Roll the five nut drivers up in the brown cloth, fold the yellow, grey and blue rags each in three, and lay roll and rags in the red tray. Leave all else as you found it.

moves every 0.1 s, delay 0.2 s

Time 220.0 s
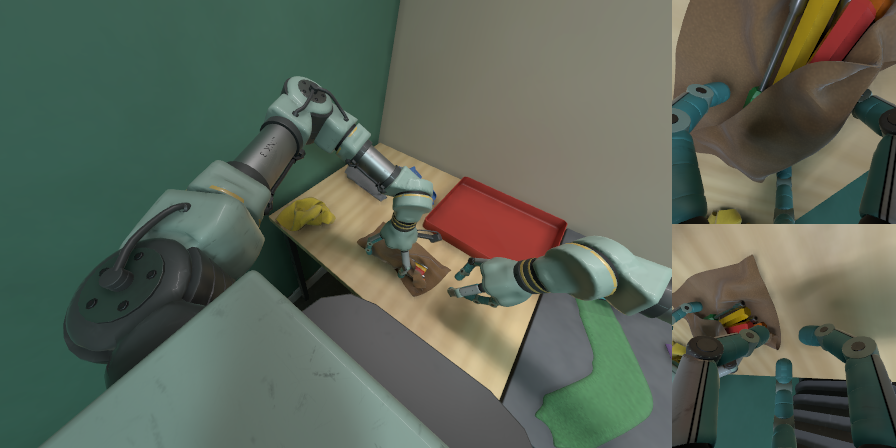C551 R576628305471592527482523404033t500475647i521513647m478512647e631558232 L541643337499600500529501404110t500563647i554469646m445469647e484547355

L497497500498500502500
L496495500495500505500
L495492500492500508500
L495491500490500509500
L494491501491500509500
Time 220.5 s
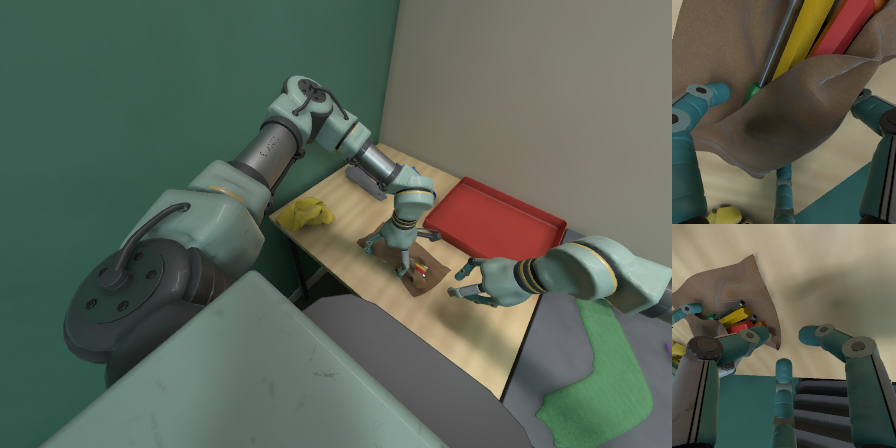C551 R576628305471592527482523404033t500475647i521513647m478512647e631558232 L540642337496600497530498404110t500563647i554469646m445468647e484547355

L493491503492500507500
L493492505493500506500
L493492506494500506500
L493492505495500506500
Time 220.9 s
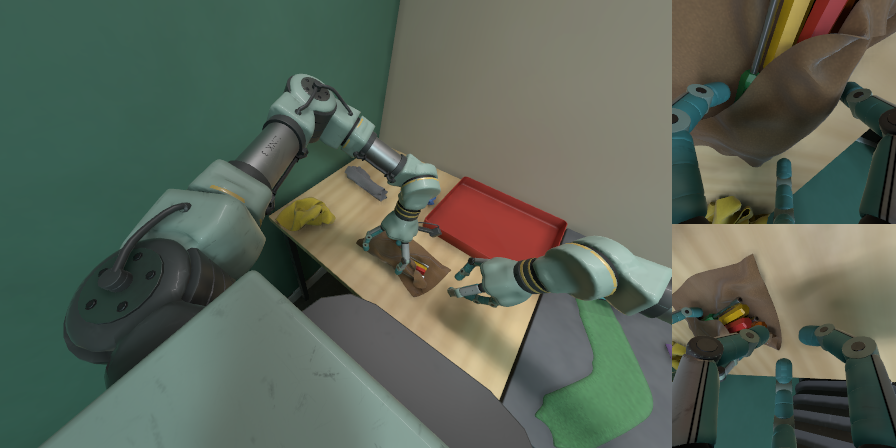C551 R576628305471592527482523404033t500475647i521513647m478512647e630558232 L538639337486598486530490405110t500563647i554469646m445468647e486546355

L494492504495500505500
L494491504495500504500
L495490504496500503500
L495489503497500503500
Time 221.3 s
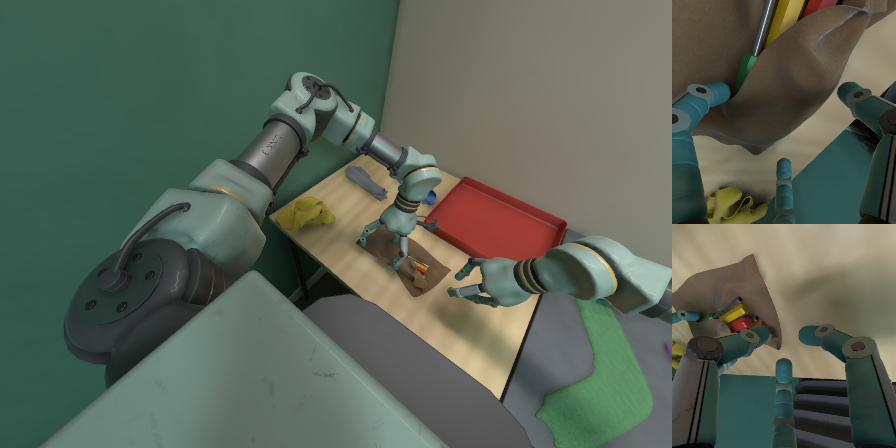C551 R576628305471592527482523404033t500475647i521513647m478512647e631558232 L536637339479596479531486406110t500563647i554469646m445468647e486546354

L495489502497500503500
L496491501498500503500
L496492501498500502500
hold
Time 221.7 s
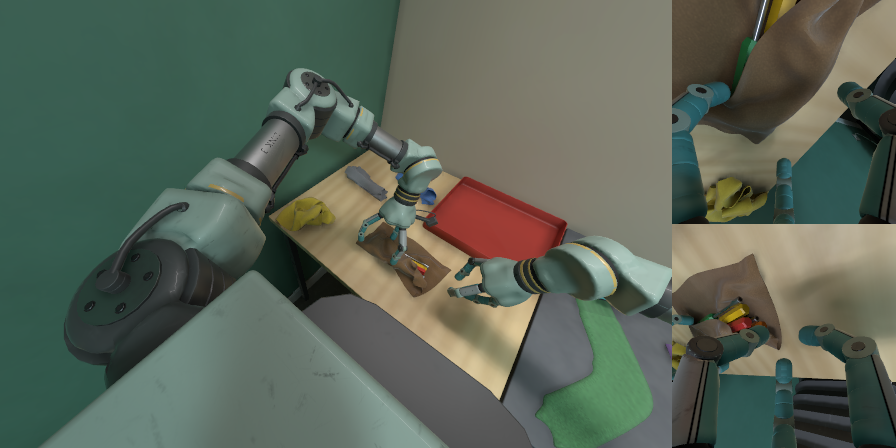C551 R576628305471592527482523404033t500475647i521513647m478512647e631558232 L534633340476594474531483407110t500563647i554469646m445468647e486544354

hold
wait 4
L497499500t500494500i496502500m503502500
L493500501t500486500i489506500m510506500
L487499502i489506500
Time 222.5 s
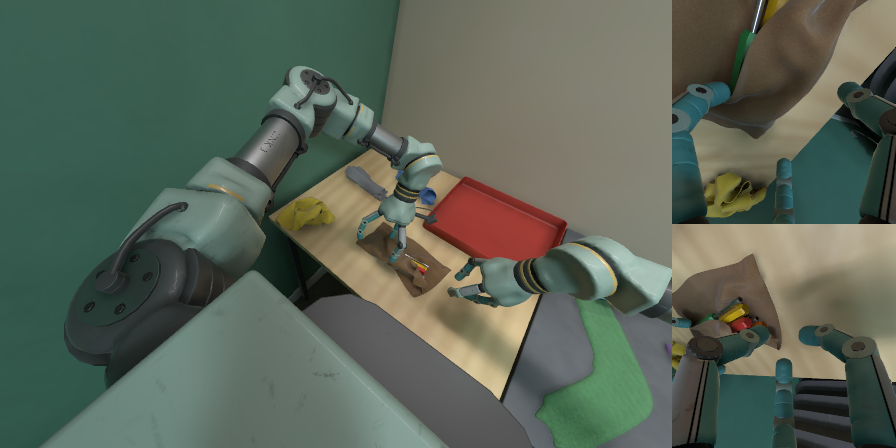C551 R576628305471592527482523404033t500475647i521513647m478512647e631558232 L533632341475593473532482407110t500563647i554469646m445468647e486543354

L483498501t500493500i489506500m510506500
L481496497t500498500i490506500m510506500
L480495493t500498500i490506500m510506500
L480496490t500496500i490506500m510506500
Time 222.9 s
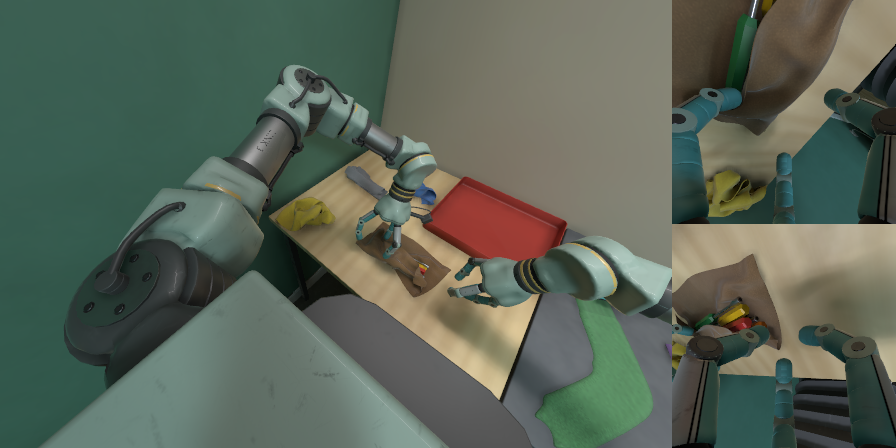C551 R576628305471592527482523404033t500475647i521513647m478512647e630558232 L530632341475593473532482407086t500550647i544474646m455474647e483543355

L481498489t500490500i496503500m505502500
L481500488t500488500i496503500m505503500
L482502488t500498499i496502499m504502499
L482504488t500496499i490505498m511506498
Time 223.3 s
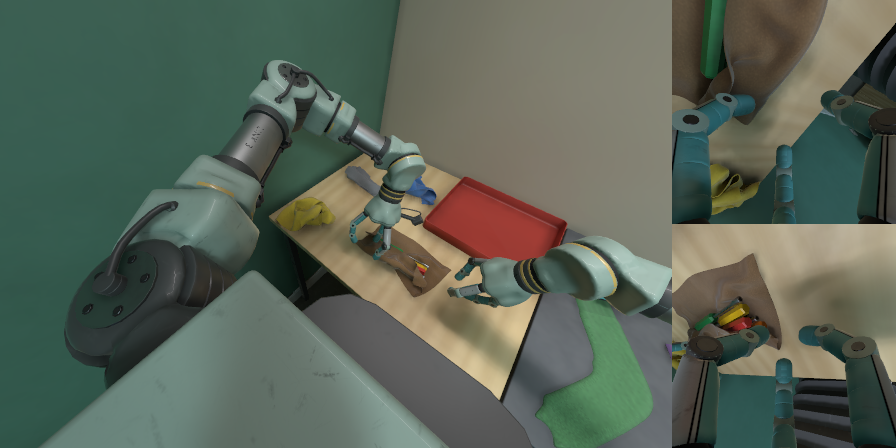C551 R576628305471592527482523404033t500475647i521513647m478512647e631558232 L523631339475593473532482407067t500545647i533481647m465480647e476542356

L484507488t500497500i499501500m502501500
L485511489t500492499i496502499m505503499
L486513489t500500501i503498501m497499501
L485513489t500500501i503498501m497498500
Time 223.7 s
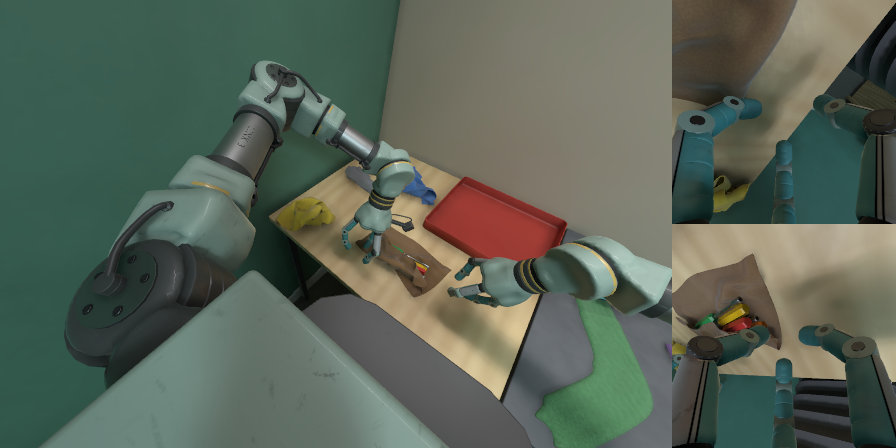C551 R576628305471592527482523404033t500475647i521513647m478512647e631558232 L517633335475593473532482407052t500538646i527484645m473484646e471542357

L485511489t500501500
L484507488
L484505486
L483502485
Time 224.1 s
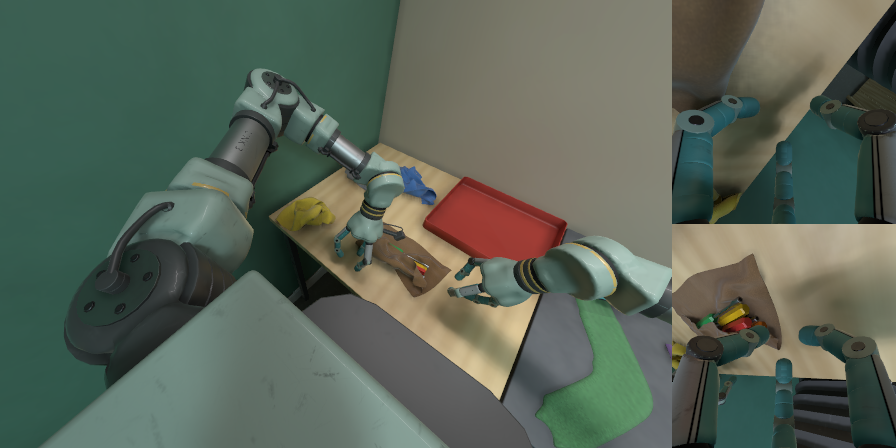C551 R576628305471592527482523404033t500475647i521513647m478512647e631558232 L512638331474593473532482407055t500536647i530482646m470482646e468545358

L483501485e486509501
L483500486
L483500485
L483499485
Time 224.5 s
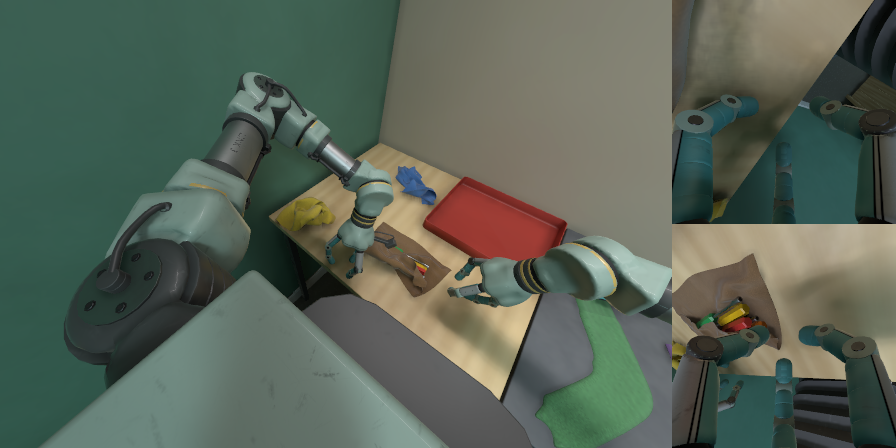C551 R576628305471592527482523404033t500475647i521513647m478512647e631558232 L506640327475593473532482407056t500536646i531482647m469482646e464547358

L483499485
L484499486
L485499487
L488499489
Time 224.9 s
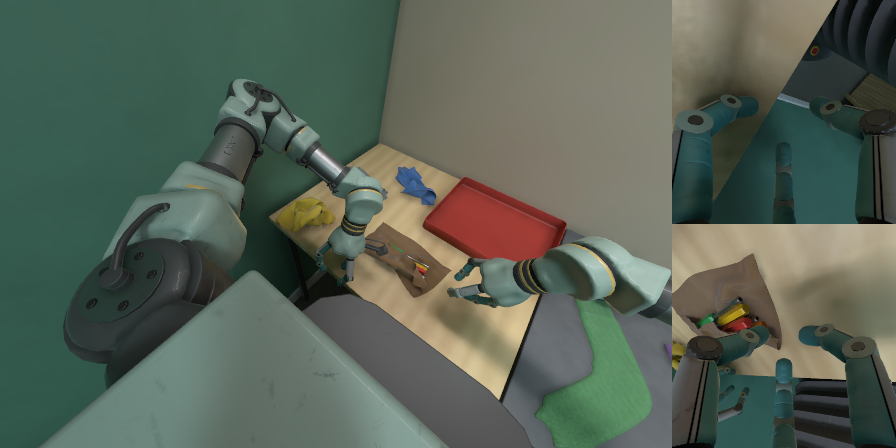C551 R576628305471592527482523404033t500475647i521513647m478512647e631558232 L500640321475593473532482407056t500536646i531482647m469482646e458549358

L491499492
hold
hold
hold
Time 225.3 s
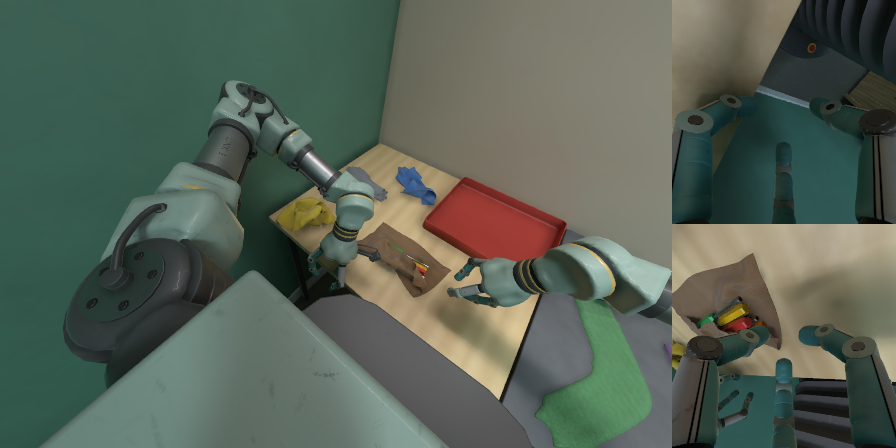C551 R576628305471592527482523404033t500475647i521513647m478512647e631558232 L496640318475593473532482407056t500536646i531482647m469482646e455550358

L500498499
hold
hold
L500498498
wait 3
L503495501501500500500t500497500i496502500m503502500
L506491503502500499500t500490500i496503500m508505500
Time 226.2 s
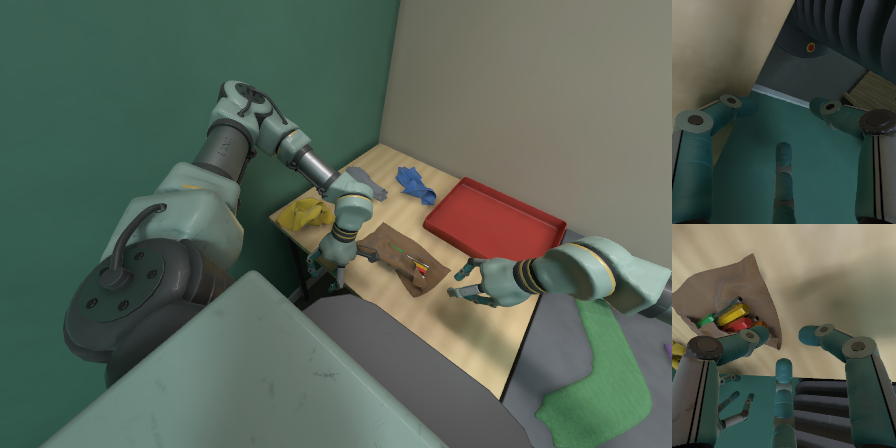C551 R576628305471592527482523404033t500475647i521513647m478512647e631558232 L495640317475593473532482407056t500536646i531482647m469482646e455550358

L512484505503500498500i496503500
L517479507504500497500t500496500i496503500m504502500
L525473511505500495500t500498500i496502500m503502500
L532473514505500495500t500499500i497501500
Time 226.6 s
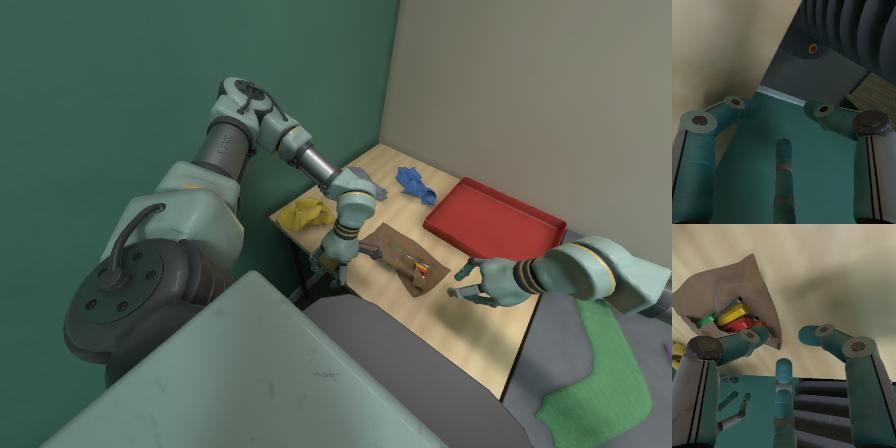C551 R576628305471592527482523404033t500475647i521513647m478512647e631558232 L497638319476594475532483407043t500528646i527484647m475485646e456548358

L539479517505500495500t500494498i493504497m507504497
L544488517504500496500t500498499i497502499m502501499
L547494518504500496500t500495498i492505497m507504497
L548497518504500496500t500501501i500500501m499500501
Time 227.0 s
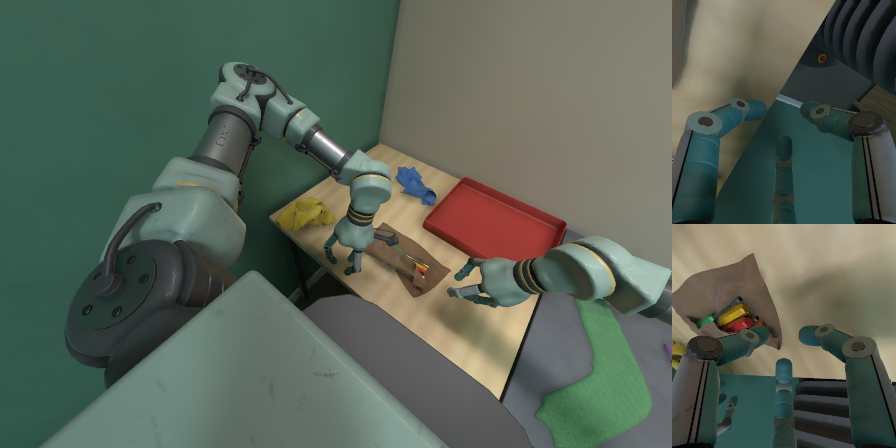C551 R576628305471592527482523404033t500475647i521513647m478512647e631558232 L508629324481596481531487406035t500525646i523487646m478487646e460542358

L548498518504500496500t500503502i503498502m497498502
L548499517504500496500t500504502
L548499517504500496500
L547499517504500497500
